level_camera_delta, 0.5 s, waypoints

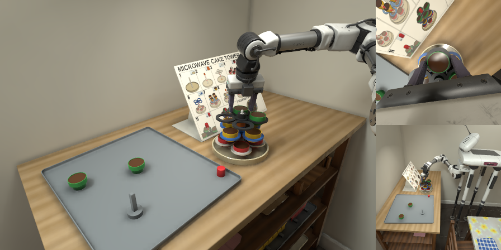R 173 340 787, -2 96 26, 100 0 7, 61. Base. Camera 482, -2 46 89, 100 4 0

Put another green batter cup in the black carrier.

R446453476500498500505 B500500500
